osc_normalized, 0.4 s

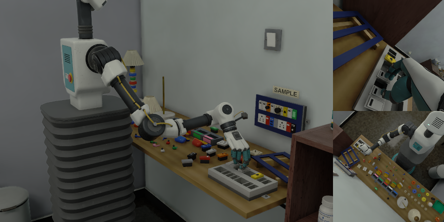R 419 -559 64, 1 5 -100, -3 -100 -5, 29, tips 15 24 124, 23 67 124, 6 68 125, -10 40 66, -21 39 59. Base. Camera -558 -1602 682, 50 83 -27, 86 -52 -1

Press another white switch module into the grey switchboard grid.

[-0.005, -0.002, -0.029, 0.009, -0.007, -0.002, 0.31, 0.000, 0.000, 0.000, 0.007, 0.022, 0.012, 0.006, 0.003, 0.003, 0.000, 0.000, 0.000, 0.000, 0.000, 0.000, 0.000, 0.000, 0.000]
